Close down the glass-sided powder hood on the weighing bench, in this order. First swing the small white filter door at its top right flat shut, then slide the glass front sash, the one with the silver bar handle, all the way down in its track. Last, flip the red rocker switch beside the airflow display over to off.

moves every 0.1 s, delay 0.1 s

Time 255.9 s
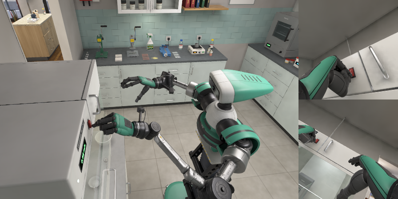C536 R479635450422553466448415487096t515488623i521606624m504606625r488607621l472604602e534670547 L452622376403520488516595528000t521456580i518454624m506457574r490460566l477461560e563675343

L496504499i499496501
L504501501i499496501
L517499503
L531499504
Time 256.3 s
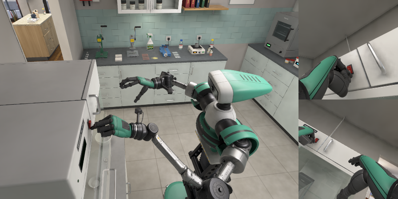C536 R477636450422553466448416487096t515488623i521606624m504606625r488607621l472604602e534670547 L451625377403521487517594528000t521457580i518455624m506457574r490460566l477461560e564676342

L541499502i500498501e524499482
L546501498e531498480
L545503495
L541506494i499498500
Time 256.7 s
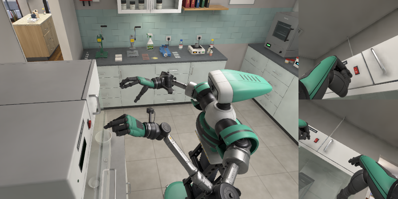C536 R478636450422553466448416487096t515488623i521606624m504606625r488607621l472604602e534670547 L468625377403521487516594528000t521456580i518453624m506457574r490460566l477461560e575676334

L532505494
L523504495
L513502497i500498501
L506501499i500498501
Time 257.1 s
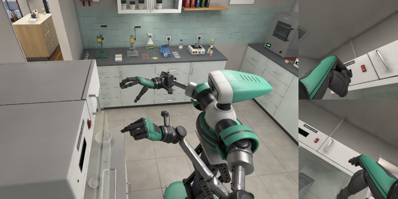C536 R477636450422553466448416487096t515488623i521606624m504606625r488607621l472604602e534670547 L480626374403521487516594529000t521456580i518454624m506457574r490460566l477461560e584676330

hold
hold
hold
hold
L500499500
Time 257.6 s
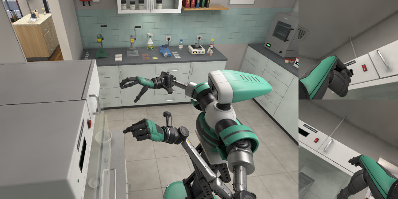C536 R477636450422553466448416487096t515488623i521606624m504606625r488607621l472604602e534670547 L481627374403521487517594529000t521456580i518452624m506457574r490460566l477461560e585676330

L500499499
hold
hold
hold
hold
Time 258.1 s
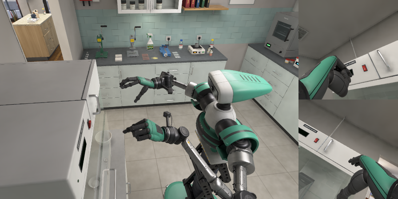C536 R477636450422553466448416487096t515488623i521606624m504606625r488607621l472604602e534670547 L481627374403521487517594529000t521456580i518452624m506457574r490460566l477461560e585676330

hold
hold
hold
hold
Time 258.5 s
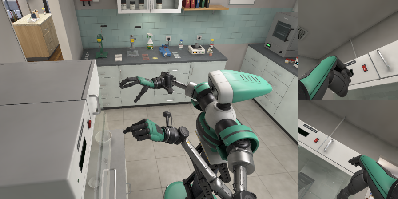C536 R477636450422553466448416487096t515488623i521606624m504606625r488607621l472604602e534670547 L481627374403521487517594529000t521456580i518452624m506457574r490460566l477461560e585676330

hold
hold
hold
hold
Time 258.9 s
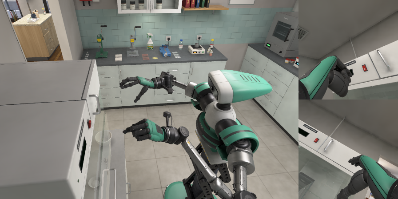C536 R477636450422553466448416487096t515488623i521606624m504606625r488607621l472604602e534670547 L481627374403521487517594529000t521456580i518452624m506457574r490460566l477461560e585676330

done
